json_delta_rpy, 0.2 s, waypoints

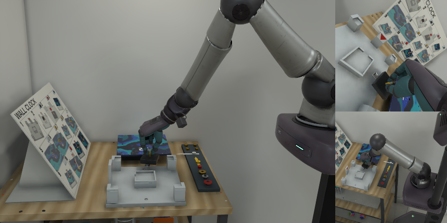R 535 -185 916, 0 -21 -98, 100 -1 0, 0, tips 15 38 125, 16 55 126, 7 44 64, -10 41 57, -21 40 52. Base. Camera 599 789 1352, -12 -95 -28, -99 11 4

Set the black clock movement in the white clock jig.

{"arm": {"position": {"x": 0.1, "y": 1.8, "z": 5.2}, "rotation": {"roll": 0.0, "pitch": 0.1, "yaw": 0.1}, "thumb": {"thumb_x": 1.3, "thumb_y": 10.4, "thumb_z": -3.2}, "index": {"index_x": 1.5, "index_y": -9.8, "index_z": -4.1}, "middle": {"middle_x": 0.0, "middle_y": 0.8, "middle_z": -1.3}, "ring": {"ring_x": -0.4, "ring_y": 0.2, "ring_z": 0.0}, "little": {"little_x": 0.7, "little_y": -0.2, "little_z": 0.0}}, "base": {"forward": -0.2, "left": -0.2, "turn_left": 0.0}}
